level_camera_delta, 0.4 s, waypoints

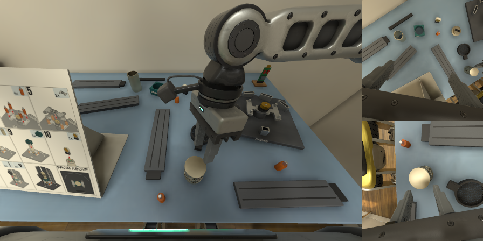R 51 253 129, -7 96 -27, -29 23 93, 41. L -196 4 347, 18 97 18, 70 0 -71, 110. Base. Head 0 50. Camera 365, 0 77 64, 100 0 0

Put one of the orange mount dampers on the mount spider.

R430527447499419529500 L500500501 B499500500
